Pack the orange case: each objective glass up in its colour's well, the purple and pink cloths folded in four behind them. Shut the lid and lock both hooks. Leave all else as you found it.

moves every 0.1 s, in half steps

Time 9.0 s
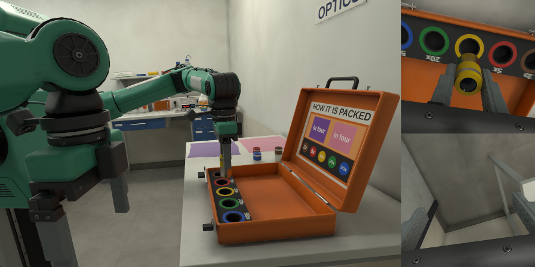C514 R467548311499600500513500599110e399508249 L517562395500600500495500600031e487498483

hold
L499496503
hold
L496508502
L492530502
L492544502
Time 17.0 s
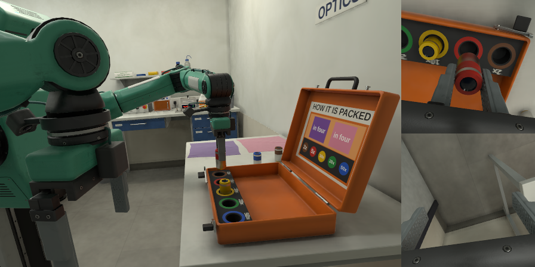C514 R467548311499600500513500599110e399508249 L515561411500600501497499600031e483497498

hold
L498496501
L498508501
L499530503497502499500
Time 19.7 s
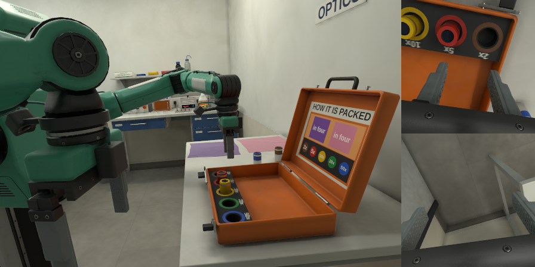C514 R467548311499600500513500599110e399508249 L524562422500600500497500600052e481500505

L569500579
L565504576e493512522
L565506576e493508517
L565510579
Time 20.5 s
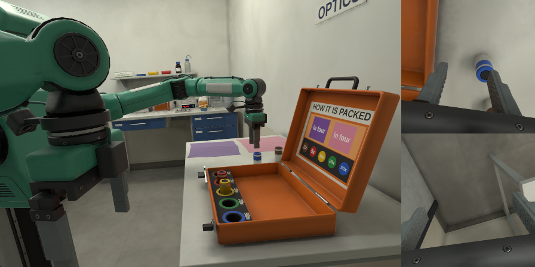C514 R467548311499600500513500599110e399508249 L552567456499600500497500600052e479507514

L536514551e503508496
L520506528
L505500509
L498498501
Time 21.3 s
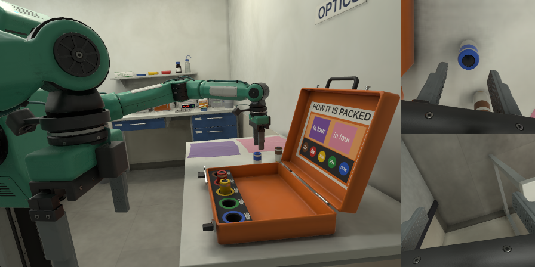C514 R467548311499600500513500599110e399508249 L557573463500600500497500600052e479509514

L491548500
L496544500
L496540502
L498534501501500497500
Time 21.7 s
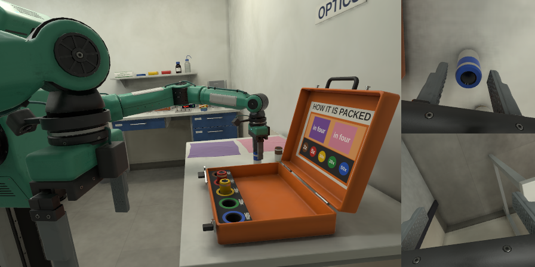C514 R467548311499600500513500599110e399508249 L556582463500600500497500600052e480514515

L498520501
L497506499500500500500
L498498501
L498498501500500500471
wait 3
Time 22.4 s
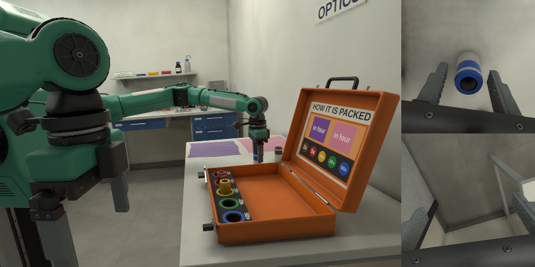C514 R467548311499600500513500599110e399508249 L556584463501600500497500600052e480515515

hold
hold
hold
hold
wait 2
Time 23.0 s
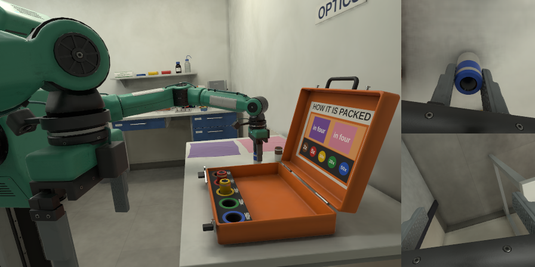C514 R467548311499600500513500599110e399508249 L556584463501600500497500600031e480515515

L497468499e500484496
L494438494e499468494
L485424467e503466485
L473432440e510470472
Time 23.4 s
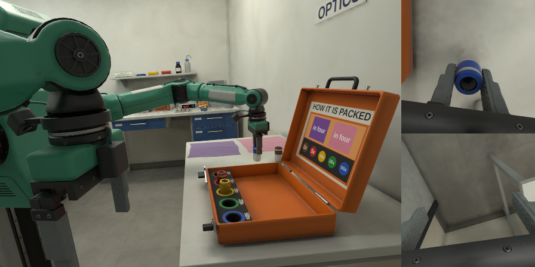C514 R467548311499600500513500599110e399508249 L555575460501600500497500600031e479510515

L465446417e512472464
L460466408e513480461
L456476405e516488458
L456482405e516488453
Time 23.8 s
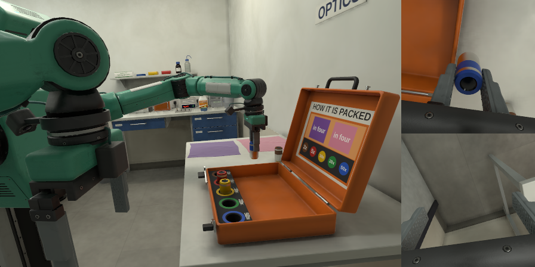C514 R467548311499600500513500599110e399508249 L547567441501600500496500600031e482505507

L456484405e517490448
L455484404e517490443
L455486406e516492441
L455488406e515490438
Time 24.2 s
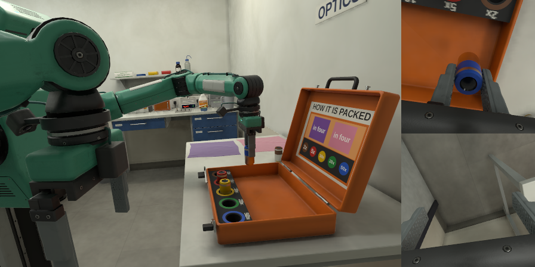C514 R467548311499600500513500599110e399508249 L538564420501600501497499600031e485502496

L456490405e513490432
L458490404e513496427
L457490407e511496426
L457490407498500501500e508498426
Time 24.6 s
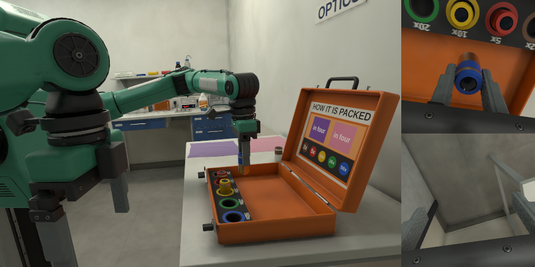C514 R467548311499600500513500599110e399508249 L530562399501600501496499600031e488500482

L458490404e505498420
L459492406e501498418
L460492404e497496413
L462492407
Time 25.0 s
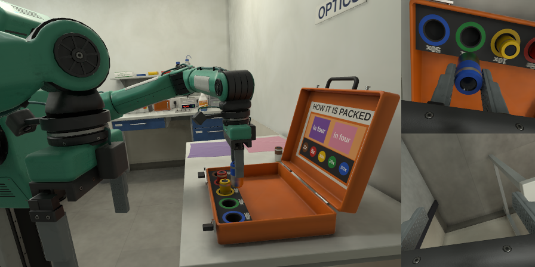C514 R467548311499600500513500599110e399508249 L521561377500600500496500600031e488499464

L469494421
L477496440
L486496469
L494496492
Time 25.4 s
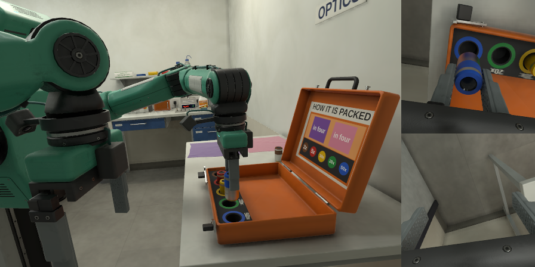C514 R467548311499600500512500599110e399508249 L516561363500600500496500600031e487500452

hold
hold
L499520503
L500544504500502500500
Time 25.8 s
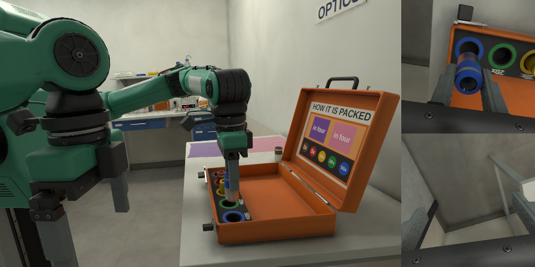C514 R467548311499600500512500599110e399508249 L516562363500600500496500600031e487501452

L500552504e505526493
L502546504500500500500e503522494
L499538503e503522494
L497532504e503522494
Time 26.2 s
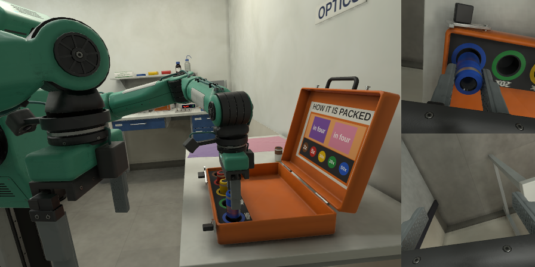C514 R467548311499600500513500599110e399508249 L517573363500600500497500600031e488506452

L497530504e503522496
L499526503e502518495
L498516501
L496508502500500500510
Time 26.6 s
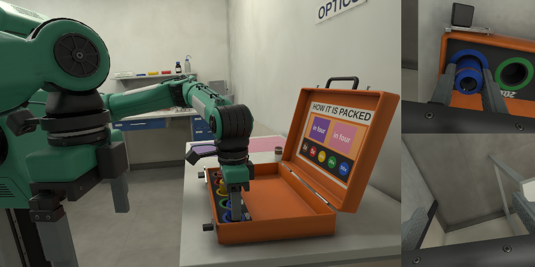C514 R467548311499600500513500599110e399508249 L517580364500600500497500600031e488509451

L497502504500500500509
L499498503
hold
hold
hold
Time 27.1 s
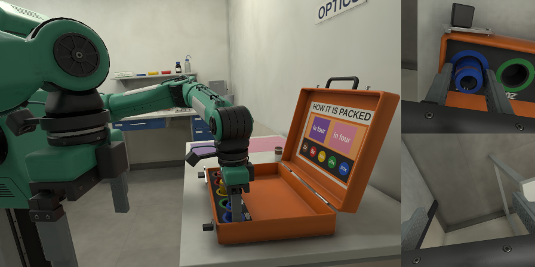C514 R467548311499600500513500599110e399508249 L517580364500600500497500600040e488509451

L496466502
L498434505499500498512
L510420524500500496500
L524428546501500493500e497458533
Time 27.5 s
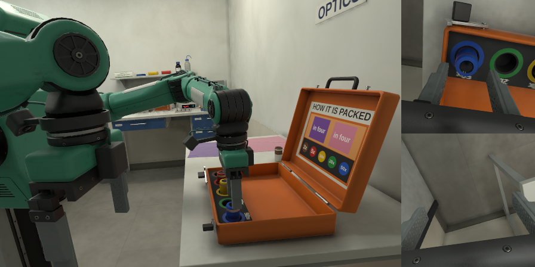C514 R467548311499600500512500599110e399508249 L518569365501600500497500600052e488504454

L538450568499500494500e500468552
L548476586499500494500e503486566
L552494593501500493500e504500571
L553498594e502502567
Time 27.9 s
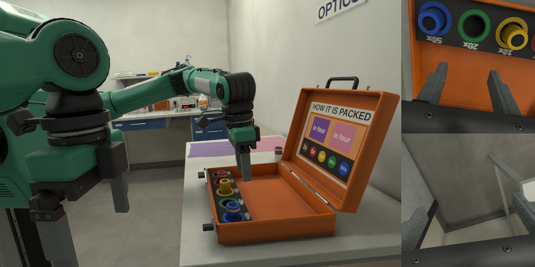C514 R467548311499600500513500599110e399508249 L526563380506600500497500600052e488499468

L553500594500500496500e500506568
L550502594500500496500e498508564
L551504595500500496500e496508561
L551504595500500496500e494508557
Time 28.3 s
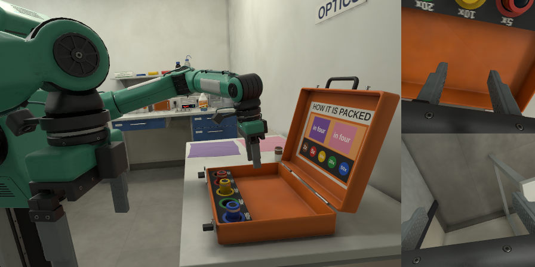C514 R467548311499600500513500599110e399508249 L539564402510600500497500600052e487500483

L550506594500500496500
L553506594502500495500
L553506594
L551506595500500496500e493512542
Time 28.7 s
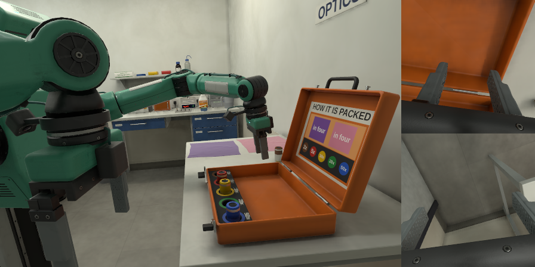C514 R467548311499600500513500599110e399508249 L550565422513599500497500600052e485503495

L551506595500500496500e490512541
L551504595500500496500e493512533
L552506593500500496500e493514529
L552506593500498496500e494518526
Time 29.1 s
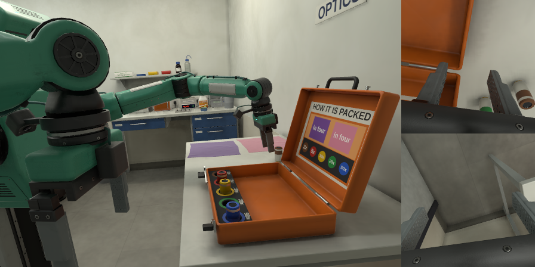C514 R467548311499600500513500599110e399508249 L562567443516599500498500600052e483505504

L552506593502498495500e495518521
L552506593502500495500e497518515
L551506591500500496500e498518510
L551506591500500496500e502520504
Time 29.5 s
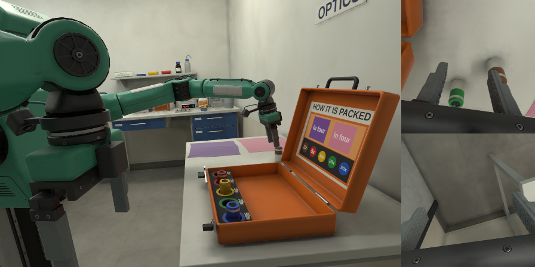C514 R467548311499600500513500599110e399508249 L573569463518598500497500600052e482508509

L543504577500500496500e502518499
L533502562500500496500e504514495
L518498534501500497500
hold
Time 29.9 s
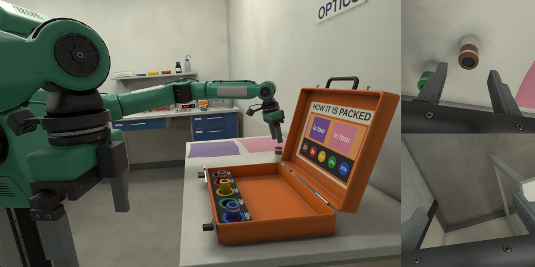C514 R467548311499600500513500599110e399508249 L581570476520598500497500600052e482511509

hold
hold
hold
hold
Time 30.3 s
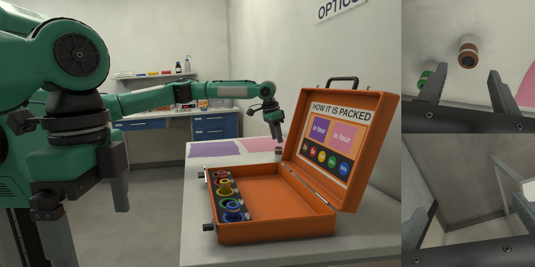C514 R467548311499600500513500599110e399508249 L581570475521598500497500600052e482511509

L500520500
L502542499
L503550501
L504542500
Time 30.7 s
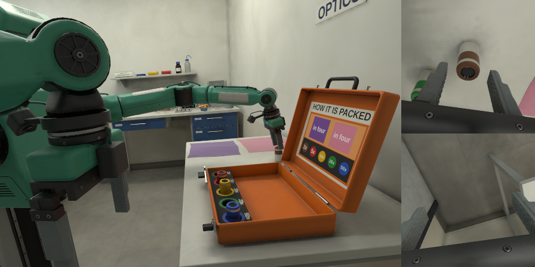C514 R467548311499600500513500599110e399508249 L582578475520598500497500600052e483515508

L504540500
L505532502
L501520502
hold
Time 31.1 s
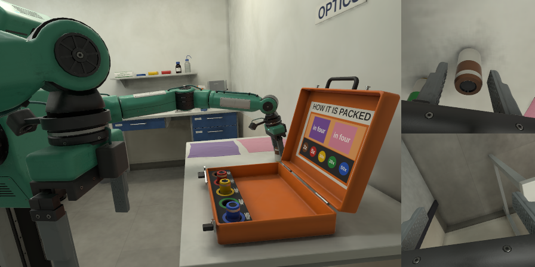C514 R467548311499600500513500599110e399508249 L583584475521598500497500600052e484519506

L498498501
L498498501501500497471
L498498501
L496498502500500500500
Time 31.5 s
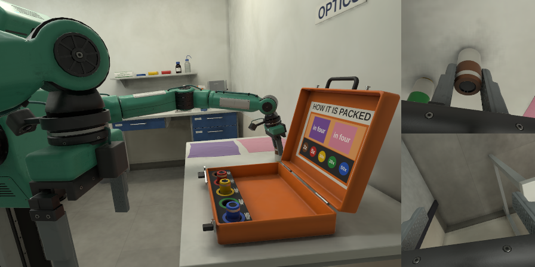C514 R467548311499600500513500599110e399508249 L583584475522598501497500600031e484519507

hold
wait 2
L498498501500500500490
L498492501
L496468500e500484496
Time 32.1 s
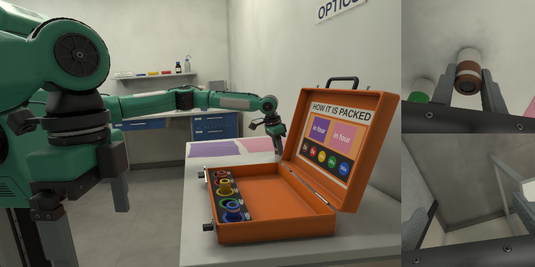C514 R467548311499600500513500599110e399508249 L583584475521598501497500600031e484519507

L487438498e496468505
L459428483e486458525
L433434468e480456538
L418450453
